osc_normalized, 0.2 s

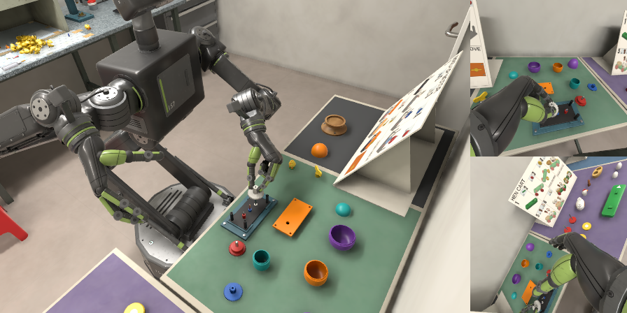R 358 -426 258, 79 45 -42, 25 -86 -44, 96, tips 15 -12 123, 21 106 124, 4 106 125, -13 107 122, -28 104 102. L 460 -196 79, -4 -68 -74, -100 5 1, 0, tips 15 -36 125, 16 -58 126, 6 -44 65, -10 -41 59, -22 -41 53. Camera 709 -695 683, -39 64 -67, 88 47 -6

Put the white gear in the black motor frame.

[0.000, 0.003, 0.001, 0.000, 0.000, 0.000, -1.00, 0.000, 0.000, 0.000, 0.000, 0.000, 0.000, 0.000, 0.000, 0.000, 0.000, 0.000, 0.000, 0.000, 0.000, 0.000, -0.005, -0.021, -0.037, 0.009, 0.003, -0.019, 1.00, 0.000, 0.000, 0.000, 0.000, 0.000, 0.000, 0.000, 0.000, 0.000, 0.000, 0.000, 0.000, 0.000, 0.000, 0.000]
